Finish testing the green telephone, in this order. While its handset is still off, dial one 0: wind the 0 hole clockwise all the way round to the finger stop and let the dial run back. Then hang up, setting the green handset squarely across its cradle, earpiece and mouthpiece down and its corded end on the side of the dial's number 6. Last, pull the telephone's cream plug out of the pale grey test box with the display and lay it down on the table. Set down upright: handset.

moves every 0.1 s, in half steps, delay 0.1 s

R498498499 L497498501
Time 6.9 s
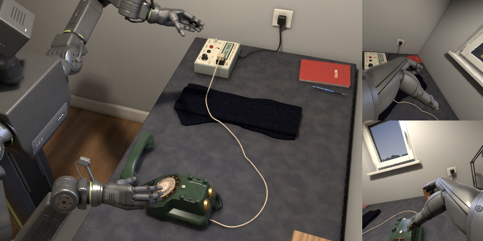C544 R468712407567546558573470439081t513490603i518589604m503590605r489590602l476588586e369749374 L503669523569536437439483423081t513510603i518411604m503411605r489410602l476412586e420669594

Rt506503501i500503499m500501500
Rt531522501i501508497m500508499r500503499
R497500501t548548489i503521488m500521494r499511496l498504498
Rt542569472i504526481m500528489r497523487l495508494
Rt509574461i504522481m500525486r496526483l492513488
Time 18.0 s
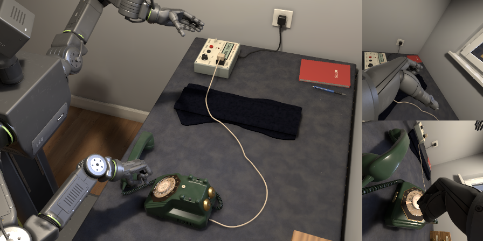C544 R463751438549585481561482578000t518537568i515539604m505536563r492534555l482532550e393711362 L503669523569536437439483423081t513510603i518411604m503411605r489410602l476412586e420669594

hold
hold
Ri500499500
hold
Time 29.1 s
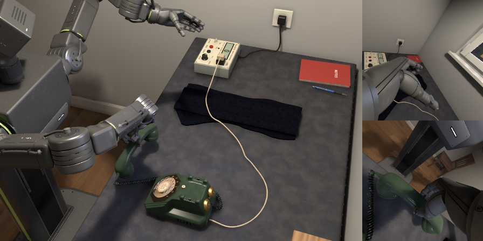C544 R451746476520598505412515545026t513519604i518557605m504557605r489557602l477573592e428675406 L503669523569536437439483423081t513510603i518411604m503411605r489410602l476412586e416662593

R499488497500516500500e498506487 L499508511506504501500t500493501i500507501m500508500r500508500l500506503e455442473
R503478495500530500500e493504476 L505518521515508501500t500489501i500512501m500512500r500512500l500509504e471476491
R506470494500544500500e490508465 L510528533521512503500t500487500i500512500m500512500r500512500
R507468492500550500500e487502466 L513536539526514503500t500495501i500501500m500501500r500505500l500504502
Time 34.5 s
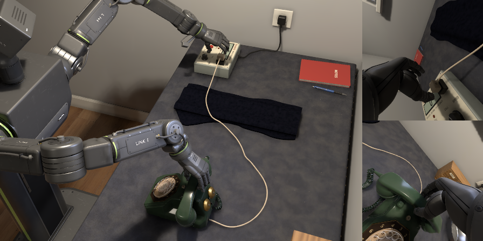C544 R501742432487599497594512468026t512519604i517557605m504557605r490557602l477573592e424674398 L531742599526589538409509541053t512494605i518428606m503428606r490427602l477425592e441660576

hold
hold
hold
R501506498495500502500 L496498500
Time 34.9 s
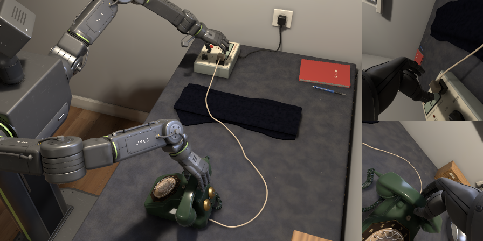C544 R501742432487599497594512468026t512519604i517557605m504557605r490557602l477573592e424674398 L531741598526589538409509541053t512494605i518428606m503428606r490427602l477425592e441660576

R504514500492502502500
R504520500
R502522501e510522510
R498520499e507526499
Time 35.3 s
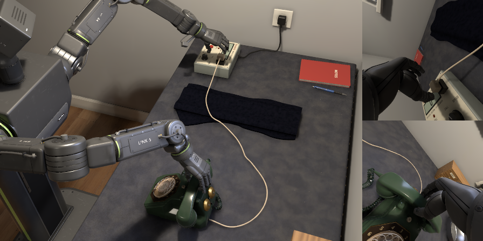C544 R502745432486599494593512466026t512519604i517557605m504557605r490557602l477573592e426676400 L531741599526589538409509541053t512494605i518428606m503428606r490427602l477425592e441660577

R496514498e504528493
R496508498
L496498498
hold
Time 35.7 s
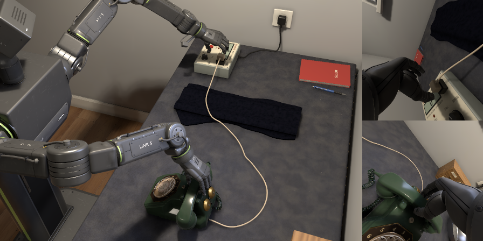C544 R502747432486599494593511466026t512519604i517557605m504557605r490557602l477573592e426679399 L531741598526589538409509541053t512494605i518428606m503428606r490427602l477425592e441660576

hold
Rt499519495i500489497m500494498r501497499 L503516506
R496498498t501500500i500500501m500499500r500499500 L510534515
Rt500499500i500501500m500501500r500501500l500501500 L512546520
Rt500499500i500502500m500502500r500502500l500502499 L512546520
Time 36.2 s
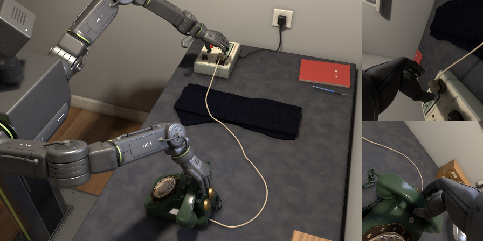C544 R502747432486599494593511466029t512517604i517558606m503558606r490557602l477573592e426679399 L532744600526589538409509541053t512494605i518428606m503428606r490427602l477425592e443664577

R497498501t500499500m500502500r500503500l500503499 L510542519
R497494501t500499500i500503500m500503500r500503500l500503499 L507536515
R498472499t500493500i500508500m500508500r500508500l500508497 L506524510
R495446497498498499500t500493500i500509500m500508500r500509500l500508497
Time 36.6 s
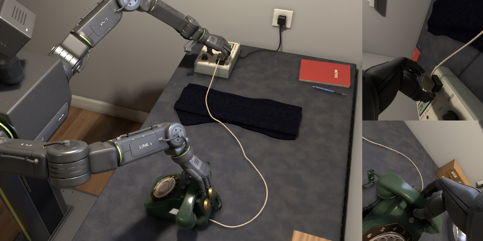C544 R502747432486599494593511466033t512515605i517561605m503561606r490561602l477576591e426679399 L534752603526589538409509541053t512494605i518428606m503428606r490427602l477425592e446670579

R482424488499494493500i501506500
R465418476501488485500t500498500l500502499e457446449
R449422463505482475500t501500500l500499500
R438430455506476469500l500498501
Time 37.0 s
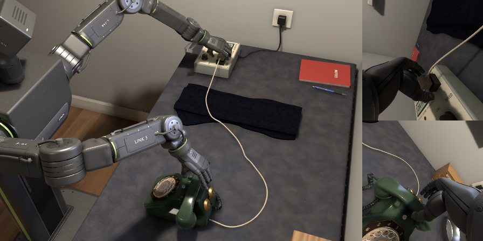C544 R500737431489599493595508469047t512509605i517568605m503568606r490569602l477582589e423674396 L535753604526589538409509541053t512494605i518428606m503428606r490427602l477425592e446671579

R431438451505472466500l500497501
R431442451505472466500l500497502
R435448456504474468500l500496502
R445456463505478475500l500497501
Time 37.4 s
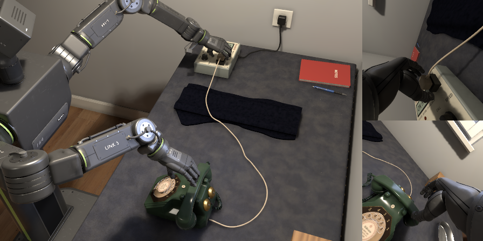C544 R490726422511599496598489484046t513510605i518568605m503568606r490569602l477579590e405667376 L535753603526589538409509541053t512494605i518428606m503428606r490427602l477425592e446671579

R462470474502486483500l500496501
Rl500498500
Rl499499500
Rl500499499
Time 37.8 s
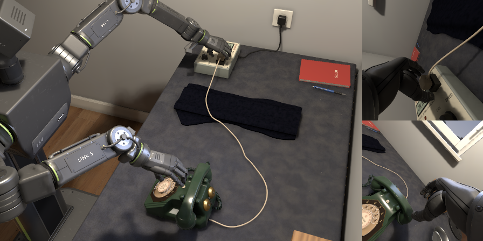C544 R484721419521598498597479492046t513510605i518568605m503568606r490569602l477572593e398667370 L535753603526589538409509541053t512494605i518428606m503428606r490427602l477425592e446671579

Rl500496500
Rl500501499
Rl499503498
Rl499504498 Lt501499500i500501500m500503500r500503500l500503500
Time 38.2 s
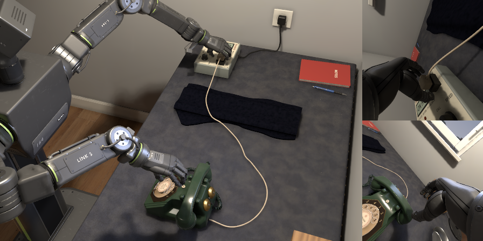C544 R484721418521598498598479492046t513510605i518568605m503568606r490569602l478567594e398667370 L535753603526589538409509541053t512494605i518428606m503428606r490427602l477425592e446671579

Rl499503498 Lt501496500i500503500m500505500r500505500l500506500
Rl499503498 Lm500505500r500505500
Rl499503498 Lt500496500i500504500m500506500r500505500l500505500
Rl499503498 Lt500496500i500504500m500506500r500505500l500505500
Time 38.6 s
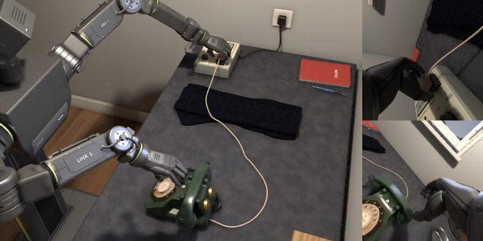C544 R484721418520598498598479492046t513510605i518568605m503568606r490569602l478568594e398667370 L535753603526589538409509541047t513491605i518430606m503433606r490431602l477431592e446671579

Rl499503498 Lt500496500i500504500m500506500r500505500l500505500
Rl499503498 Lt500496500i500505500m500506500r500505500l500505500
Rl499503498 Lt500496500i500505500m500502500r500505500l500505500
Rl499503498 Lt500496500i500506500m500501499r500505500l500505500
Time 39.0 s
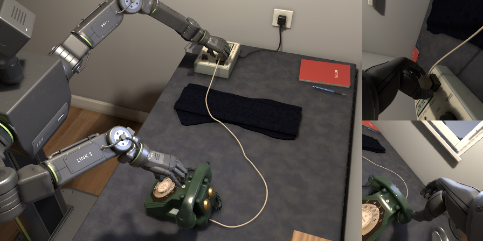C544 R484721418520598498598479492046t513510605i518568605m503568606r490569602l478568594e398667370 L535753603526589538409509541035t513486605i518437606m503439606r490438602l477438592e446671579

Rl499503498 Lt500495500i500506500m500500499r500505500l500505500
Rl499503498 Lt500495500r500505500l500505500
Rl499503498 Lt500495500i500501500r500505500l500505500
Rl499503498 Lt500495500i500501499r500505500l500505500
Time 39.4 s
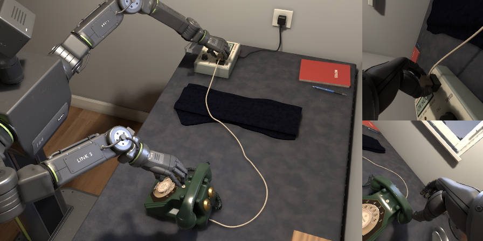C544 R484721418520598498598479492046t513510605i518568605m503568606r490569602l477568594e398667370 L535753603526589538409509541028t513480605i518440606m503439605r489444602l477444592e446671579

Rl499503498 Lt500499499i500504499r500502500l500501500
Rl499503498 Lt502477492i499517495m500506498
Rl499503498 Lt505459478i499528490m500513496
Rl499503498 Lt507454471i499531487m500515495
Rl499503498 L498492499502500508500t505461478i500527489m500512496r500501500
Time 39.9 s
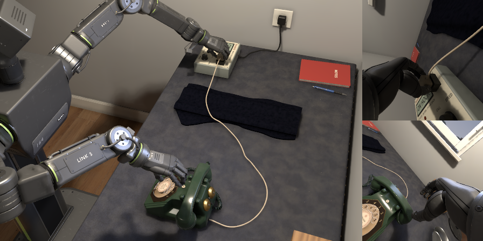C544 R484721419520598498598479492046t513510605i518568605m503568606r490569602l477568594e398667370 L535753603526589538409509541023t513476604i517440606m503440605r489446602l476446592e446671579

Rl500503498 L500488500505500516500t505463480i500527490m501512496
Rl500503498 L501486498511500529500i501528489
Rl499503498 L503484495514500533500t504460476i500531487m501514495e574494390
Rl499503498 L497484496508500514500t505456470i498534485m500516494
